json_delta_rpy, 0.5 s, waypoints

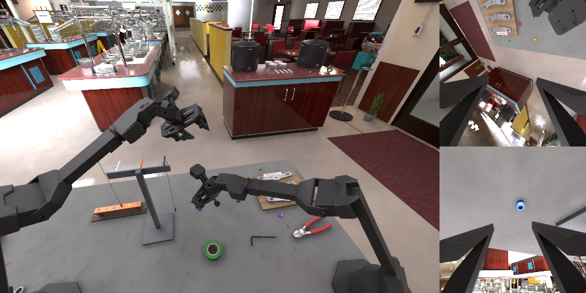R 411 35 57, 35 37 -86, -70 71 2, 53. L 463 28 354, 48 -55 -68, 16 82 -55, 66. Camera -73 -6 684, 80 -6 -59, -7 -100 0

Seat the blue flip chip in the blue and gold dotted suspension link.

{"right": {"position": {"x": 0.4, "y": 6.0, "z": -18.0}, "rotation": {"roll": -0.5, "pitch": -0.9, "yaw": 1.8}}, "left": {"position": {"x": -0.7, "y": 0.2, "z": -0.3}, "rotation": {"roll": 0.1, "pitch": 0.1, "yaw": 0.0}}}
